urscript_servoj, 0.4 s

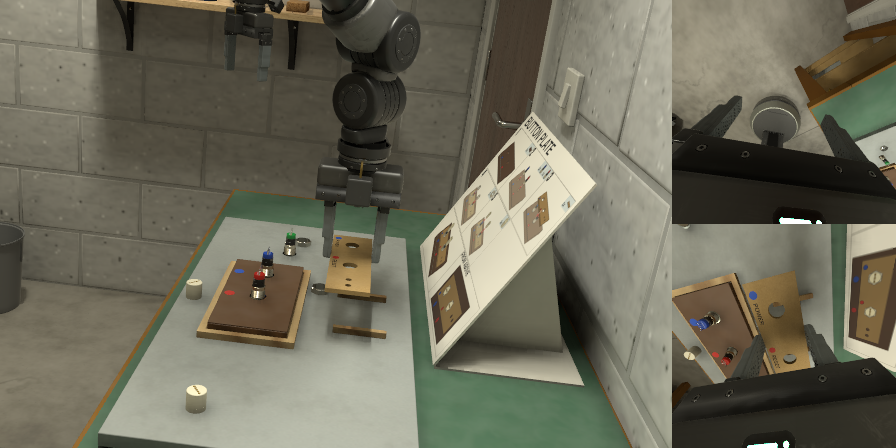R joints 75 73 -112 85 -54 -1 56, 389 -602 103, 0 0 -100, 72 -69 0, 55. L joints 63 -14 5 30 -73 -101 83, 651 54 220, 0 0 -100, 0 -100 0, 110. Torso joints 945. Base. Camera -313 -1330 498, 64 69 -34, 76 -64 11
servoj([1.3168, 1.2798, -1.9497, 1.4821, -0.9432, -0.0242, 0.9753]) # right
rq_move(127) # right
servoj([1.1013, -0.2382, 0.0846, 0.5187, -1.2775, -1.7620, 1.4478]) # left
rq_move(0) # left
set_torso([0.945])
set_base([0.000, 0.000, 0.0000])

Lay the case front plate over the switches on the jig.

servoj([1.2660, 1.3936, -1.9382, 1.8430, -0.9330, -0.2192, 1.1523]) # right
rq_move(141) # right
servoj([1.1013, -0.2377, 0.0834, 0.5188, -1.2760, -1.7605, 1.4465]) # left
set_base([0.000, 0.000, -0.0002])
